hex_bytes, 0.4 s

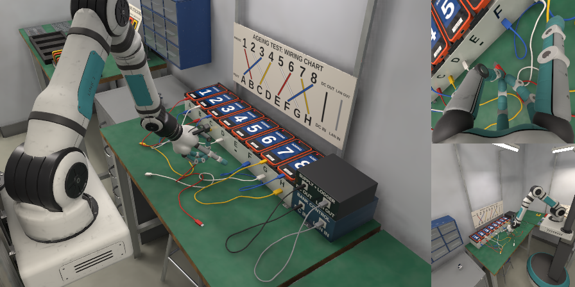R -41 781 1074, 60 75 27, -68 66 -33, 5, tips 0 -10 143, 100 -32 140, 7 7 144, -8 8 144, -89 -29 145. Base. Camera 861, -1 57 82, 100 1 0

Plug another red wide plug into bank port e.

7416EE9F58166BB689FAD800800800800800800800800800800800800800800800800800800
